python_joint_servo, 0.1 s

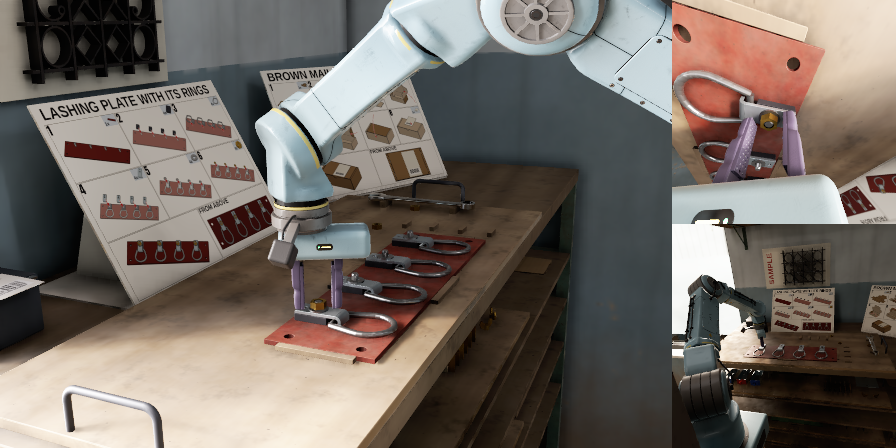R joints -31 55 -41 84 22 66 24, 648 72 867, 0 -1 -100, 89 46 -1, 32. Torso joints 493. Base. Camera 256 816 1187, 41 -87 -26, -91 -42 -2
arm.servo_j([-0.534, 0.956, -0.718, 1.472, 0.377, 1.145, 0.420])
arm.gripper.move(0.032)
torso.move(0.493)
base.move(0.000, 0.000, 0.000)

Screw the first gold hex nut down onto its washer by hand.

arm.servo_j([-0.476, 0.911, -0.585, 1.484, 0.272, 1.084, 0.047])
torso.move(0.494)
